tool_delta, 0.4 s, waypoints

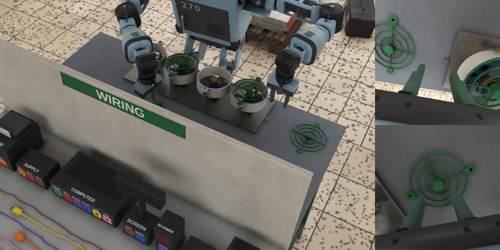R -144 1364 1417, 0 100 1, -64 1 -77, 48. L 378 1301 1355, 0 100 0, -85 -1 53, 48. Base. Camera 1445, 1 73 69, 100 -1 0

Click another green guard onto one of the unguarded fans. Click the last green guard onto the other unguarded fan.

R501502505499501499500 L480352566500500550500 B500500500
